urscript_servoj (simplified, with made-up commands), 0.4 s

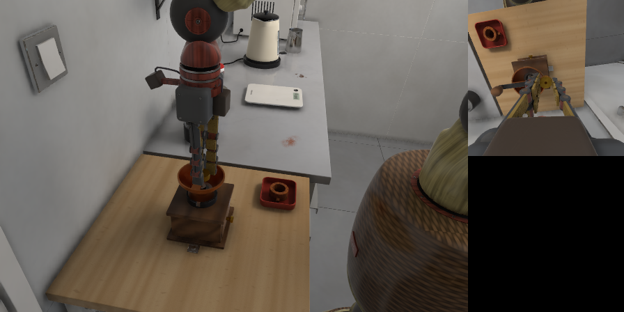R joints -8 7 26 97 1 49 -162, 556 76 205, 0 1 -100, 18 98 0, 26. Torso joints 258. Camera 465 588 608, 5 -81 -58, -99 -9 4
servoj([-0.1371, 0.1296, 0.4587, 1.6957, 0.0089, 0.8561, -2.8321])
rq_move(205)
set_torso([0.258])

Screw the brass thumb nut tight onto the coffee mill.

servoj([-0.0397, 0.1419, 0.4563, 1.6804, -0.0005, 0.8600, -2.9215])
rq_move(225)
